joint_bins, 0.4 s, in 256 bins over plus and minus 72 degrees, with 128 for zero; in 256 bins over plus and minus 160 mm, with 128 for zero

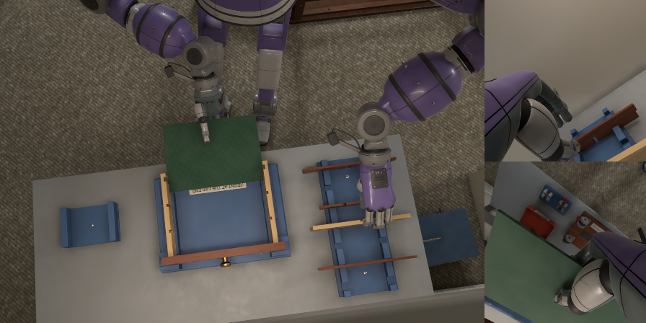R joints 12 33 -66 118 -32 -60 -114, 324 -32 48, 96 29 -5, -5 0 -100, 0, tips 16 40 123, 24 53 125, 5 54 125, -12 55 121. L joints 99 77 -122 120 -1 -57 105, 462 365 163, 34 14 -93, -89 -26 -37, 27, tips 15 -26 124, 21 -68 125, 4 -68 125, -12 -68 121. Torso joints 516. Base. Camera 622 112 1193, -22 -4 -98, -16 99 0

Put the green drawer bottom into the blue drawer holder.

147 117 131 115 151 123 115 0 128 128 128 128 128 128 128 128 128 128 128 128 128 128 128 128 128 128 128 72 128 128 128 128 128 128 128 128 128 128 128 128 128 128 128 128
